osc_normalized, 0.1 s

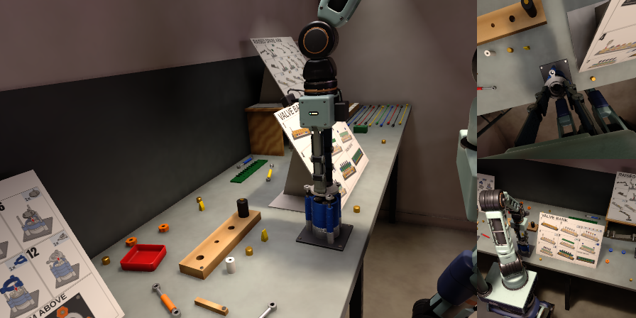R 347 87 139, 0 0 -100, -1 -100 0, 36. Base. Camera 167 706 411, 50 -80 -31, -86 -49 -12

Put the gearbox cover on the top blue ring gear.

[0.000, -0.003, -0.027, 0.000, 0.000, 0.000, 1.00, 0.000, 0.000, 0.000]
